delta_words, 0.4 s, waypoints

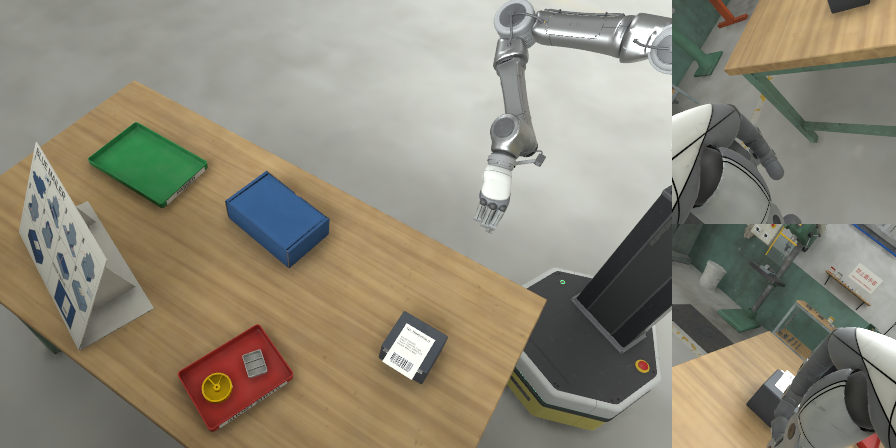R 403 1049 762, -12 94 -32, -31 -34 -89, 0, tips 18 42 122, 20 56 123, 7 47 74, -11 45 65. L 771 1048 259, 17 98 3, 97 -18 18, 21, tips 16 -25 122, 17 -77 123, 7 -47 80, -11 -43 72. Base. Camera 2052, 3 81 59, 100 -4 0

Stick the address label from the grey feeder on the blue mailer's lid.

R near 1 tipaway 0 open 1t500501499i501498499m500500500r500500500 L down 1 near 1 tipaway 0 close 1t500500500i500500500m500500500r500500500 B551603385
